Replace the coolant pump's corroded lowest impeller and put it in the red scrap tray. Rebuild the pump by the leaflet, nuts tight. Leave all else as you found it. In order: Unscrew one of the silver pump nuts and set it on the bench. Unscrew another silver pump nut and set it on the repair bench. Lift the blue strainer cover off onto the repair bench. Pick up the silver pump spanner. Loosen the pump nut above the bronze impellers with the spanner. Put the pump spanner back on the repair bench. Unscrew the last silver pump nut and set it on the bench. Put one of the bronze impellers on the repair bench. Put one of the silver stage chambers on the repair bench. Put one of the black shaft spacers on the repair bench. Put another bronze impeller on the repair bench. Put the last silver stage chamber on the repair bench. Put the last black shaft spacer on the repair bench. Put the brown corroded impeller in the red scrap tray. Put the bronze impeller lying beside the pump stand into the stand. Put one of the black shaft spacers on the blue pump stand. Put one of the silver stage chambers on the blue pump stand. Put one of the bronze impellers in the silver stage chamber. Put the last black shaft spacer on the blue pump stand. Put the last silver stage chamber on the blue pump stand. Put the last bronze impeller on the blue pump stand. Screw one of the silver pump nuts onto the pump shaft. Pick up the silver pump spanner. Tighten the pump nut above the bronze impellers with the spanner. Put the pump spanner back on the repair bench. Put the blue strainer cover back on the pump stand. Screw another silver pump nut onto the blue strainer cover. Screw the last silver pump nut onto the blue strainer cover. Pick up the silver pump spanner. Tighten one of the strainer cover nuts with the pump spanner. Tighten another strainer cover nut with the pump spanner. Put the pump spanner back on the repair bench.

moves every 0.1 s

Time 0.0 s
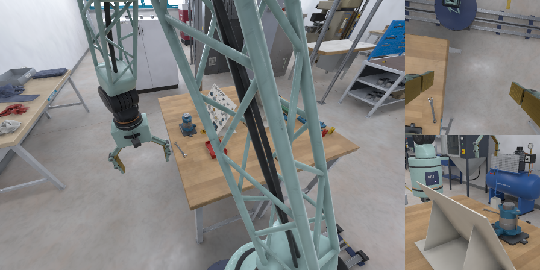C541 R435640360500600500406500467176e485459313

R500500500500500500460
R502500507500504500460
R504500517500509500460
R507500530500516500460
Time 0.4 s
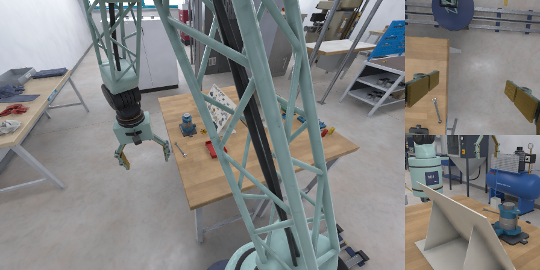C541 R436640365500600500403500476151e486460315

R510500540500522500460
R513500548500526500460
R514501552501527500460
R513501551501527500460
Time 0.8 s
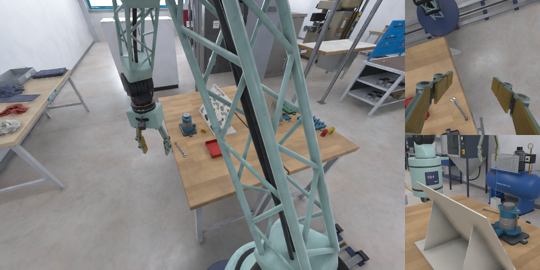C541 R442640386499600499401500516093e488464327

R513500551501528499460
R513500552502528499460
R513501551502527499460
R513501551502527499463
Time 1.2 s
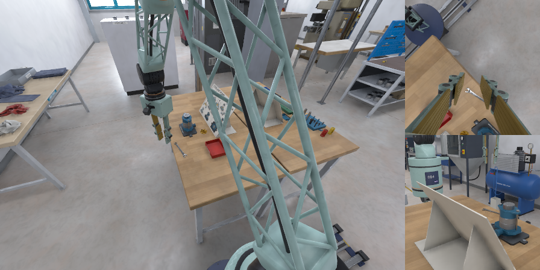C541 R448640408500600498417501555035e491470340

R513501552503527499500
R513501551503528499500
R513502550502528500500
R512503552502527500500
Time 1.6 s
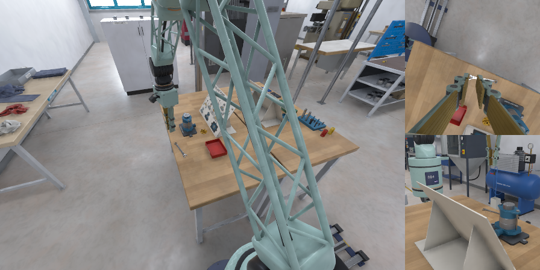C541 R454641430499600498447502585020e494477352

R513503552502527499500
R513503551503528499500
R512504551503527499500
R512505551503527500500
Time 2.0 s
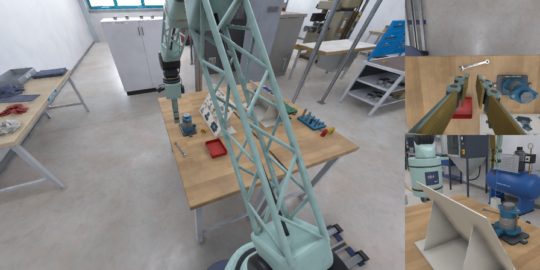C541 R459642453500600498487502599020e497487365

R512506551502527500500
R513507550502527500500
R513509551503527499500
R512511551503527499500
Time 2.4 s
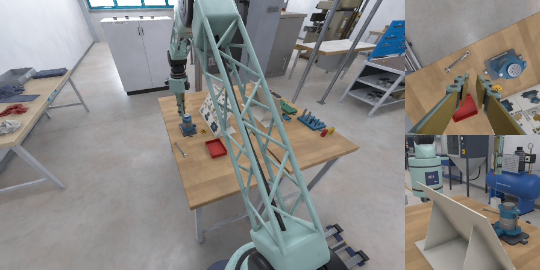C541 R465645475500600498528502596020e499500379

R511514550503527500500
R511519547503525500500
R510523542503522500500
R507525531502516500500
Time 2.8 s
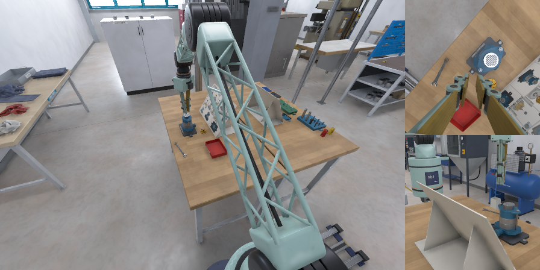C541 R471653494500600498561502580020e502517392

R503522517503509500500
R500514507503503500500
hold
hold
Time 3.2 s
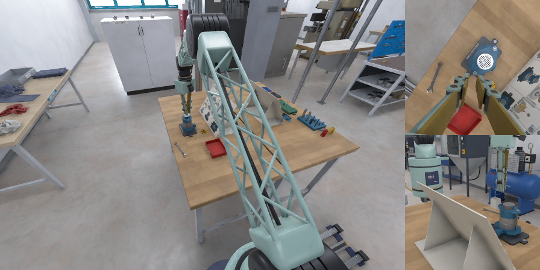C541 R471658497500600499565501576020e502524396

R499500499
hold
hold
R500508503500501500500
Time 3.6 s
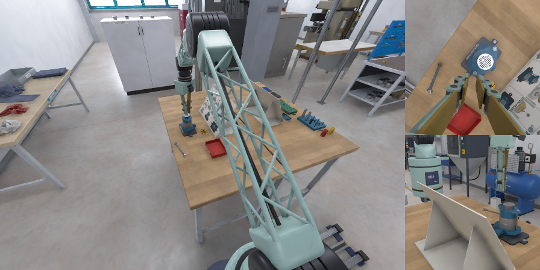C541 R471659497500600500565500576020e502523396

R501517506
R501524506500501500500
R501523502
R500522501
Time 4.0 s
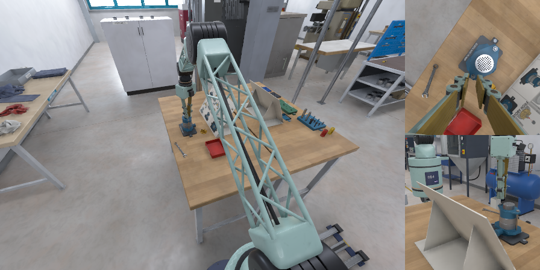C541 R471668499500600499566501575020e501529399

R500522501
R500519500
R500514499
R500507500
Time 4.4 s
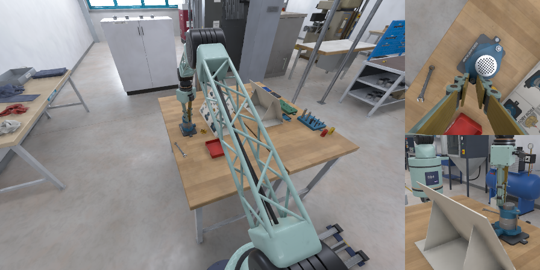C541 R471676499500600499566500575020e501533401

hold
hold
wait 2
R500500500500500500489
hold
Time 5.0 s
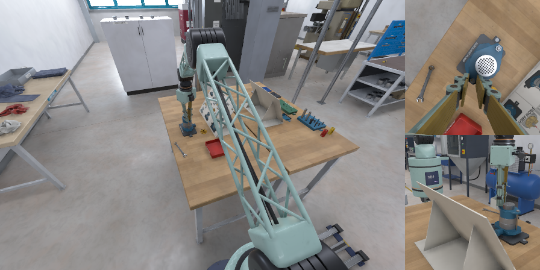C541 R471676499500600500566500576019e501533401

hold
hold
hold
hold
R500500500500500500495
R500500500500500500504
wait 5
R500500500500491500500
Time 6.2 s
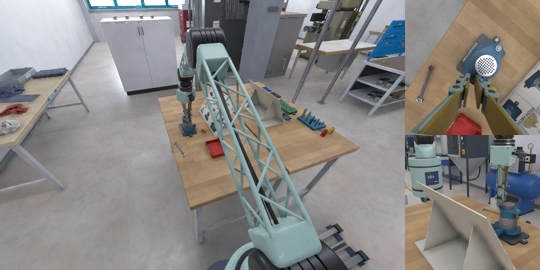C541 R471676499500600500565500576012e501533401

R500500500500481500500
R500500500500471500500
R500500500500464500500
R500500500500461500500
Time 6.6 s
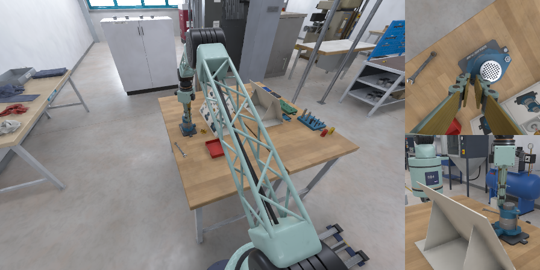C541 R471676499500600500529500596012e501533401

R500500500500461500500
R500500500500461500500
R499500500500461500500
R498501500500460498500
